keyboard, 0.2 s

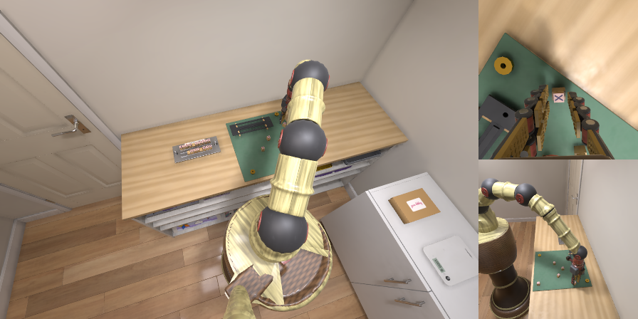R 284 962 795, 0 100 -1, 83 -1 -56, 28. Base. Camera 1016, 0 88 48, 100 0 0

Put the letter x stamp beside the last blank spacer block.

> f8
